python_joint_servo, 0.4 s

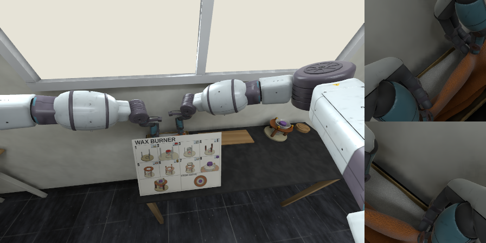R joints 108 32 -115 97 71 -53 65, 701 -45 107, -30 0 -96, 94 18 -29, 0, tips 22 51 151, 29 72 154, 6 69 152. L joints 108 43 -114 108 66 -57 67, 651 116 119, -29 0 -96, -95 15 28, 0, tips 23 -50 152, 29 -71 154, 6 -68 153. Torso joints 531. Base. Head -5 42. Camera 158 -7 694, 74 -6 -67, -9 -100 0
right.servo_j([1.889, 0.555, -2.016, 1.698, 1.243, -0.933, 1.136])
right.gripper.move(0.000)
right.move_thumb(0.022, 0.051, 0.151)
right.move_index(0.029, 0.072, 0.154)
right.move_middle(0.006, 0.069, 0.152)
left.servo_j([1.884, 0.751, -1.985, 1.889, 1.151, -0.992, 1.169])
left.gripper.move(0.000)
left.move_thumb(0.023, -0.050, 0.152)
left.move_index(0.029, -0.071, 0.154)
left.move_middle(0.006, -0.068, 0.153)
torso.move(0.531)
base.move(0.000, 0.000, 0.000)
head.move(-0.087, 0.733)

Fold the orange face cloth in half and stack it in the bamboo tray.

right.move_thumb(0.024, 0.069, 0.144)
right.move_index(0.029, 0.056, 0.148)
right.move_middle(0.006, 0.066, 0.151)
left.servo_j([1.872, 0.750, -1.986, 1.887, 1.137, -0.986, 1.174])
left.move_thumb(0.024, -0.070, 0.144)
left.move_index(0.029, -0.056, 0.149)
left.move_middle(0.006, -0.064, 0.151)
